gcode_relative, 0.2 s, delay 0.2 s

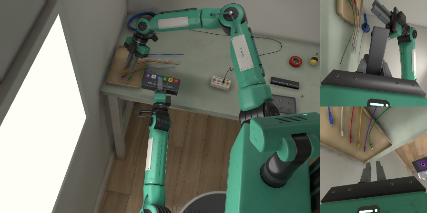R 619 -546 100, 26 43 -86, -86 51 0, 15. L 464 -465 117, 18 -98 0, 1 0 100, 30. Camera 346 428 1314, 7 -54 -84, -98 -19 4

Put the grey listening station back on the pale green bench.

T1 G91 G1 X-13.8 Y9.1 Z28.0 A-5.9 B-2.9 C11.3 S14.8
T2 G91 G1 X0.0 Y-0.1 Z0.0 A0.0 B0.0 C0.0 S0.5
